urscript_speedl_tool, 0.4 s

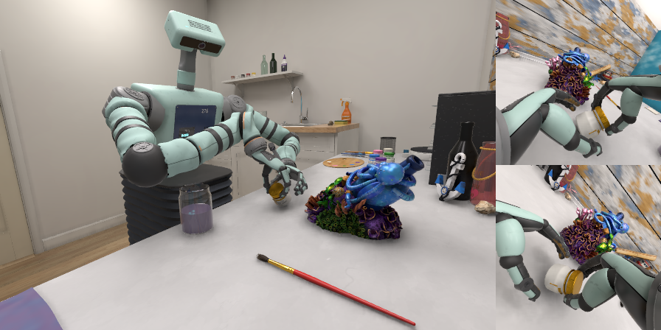R 67 204 645, 0 100 -1, 76 -1 -65, 33, tips 12 19 104, 18 65 105, 5 64 106. L 96 207 684, -56 36 -74, -80 0 60, 70, tips 13 2 104, 18 -81 105, 3 -81 105. Camera 254, -1 20 98, 100 4 0

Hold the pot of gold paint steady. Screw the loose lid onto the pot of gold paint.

speedl(in_tool([0.000, 0.000, 0.000, 0.00, 0.00, 0.00]), a=5) # right
rq_move(198) # right
set_thumb([0.000, 0.000, 0.000]) # right
set_index([0.000, 0.000, 0.000]) # right
set_middle([0.000, 0.000, 0.000]) # right
speedl(in_tool([0.000, 0.000, 0.000, 0.00, 0.00, 0.00]), a=5) # left
rq_move(32) # left
set_thumb([0.000, 0.000, 0.000]) # left
set_index([0.000, 0.000, 0.000]) # left
set_middle([0.000, 0.000, 0.000]) # left
